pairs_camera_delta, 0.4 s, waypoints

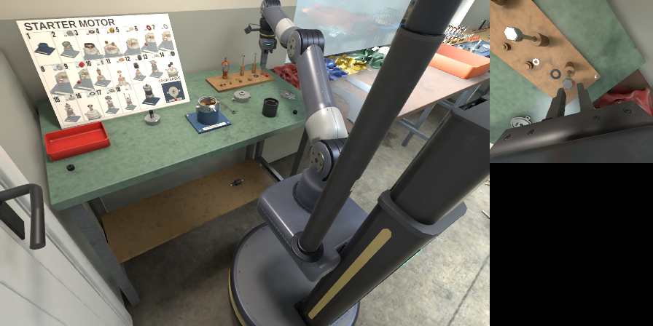R 83 -452 1138, -9 73 68, -8 -69 72, 25. Base. Camera 1353, 9 -72 -69

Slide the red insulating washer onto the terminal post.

position x=-1 y=+3 z=+3 rotation rx=-3.6 ry=+30.4 rz=+28.5
